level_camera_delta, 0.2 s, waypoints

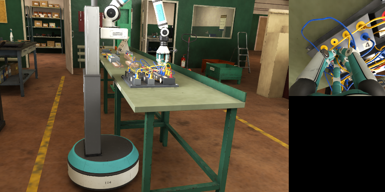R 154 270 1934, 0 100 0, -95 0 -31, 7, tips 0 -12 148, 11 -6 146, 6 10 148, -8 9 149, -11 -6 147. Base. Camera 1259, 1 26 96, 100 -4 0

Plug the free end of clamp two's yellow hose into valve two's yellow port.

R500500500500500500493t500510495i494501496m492485490r506490494l508503496 B500500500
